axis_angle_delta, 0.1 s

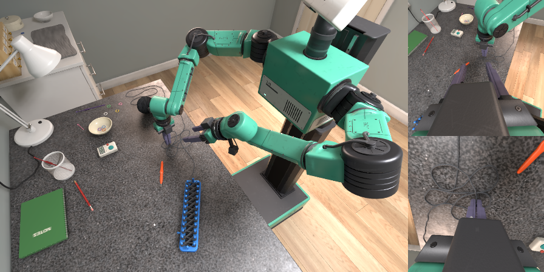R 483 -270 13, 0 0 -100, 99 13 0, 2. L 440 -91 228, 36 -68 -64, -88 -47 0, 46. Camera 642 366 829, -31 -55 -78, -87 50 -1

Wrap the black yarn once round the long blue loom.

right position: 0.0 0.0 0.9; rotation: 0.27 -0.75 -0.61 0.8; gripper: 0.0
left position: -0.2 -0.1 0.0
